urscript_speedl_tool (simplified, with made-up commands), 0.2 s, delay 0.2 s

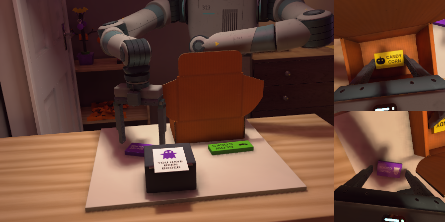R -90 420 901, 0 100 0, 96 0 -30, 114. L 110 437 1035, 2 97 -24, -100 0 -9, 98. Base. Camera 470, -1 35 94, 100 4 0

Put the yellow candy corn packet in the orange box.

right: speedl(in_tool([0.000, 0.002, 0.003, 0.00, 0.00, 0.00]), a=5)
right: rq_move(28)
left: speedl(in_tool([0.000, 0.000, 0.000, 0.00, 0.00, 0.00]), a=5)
left: rq_move(69)
set_base([0.000, 0.000, 0.00])
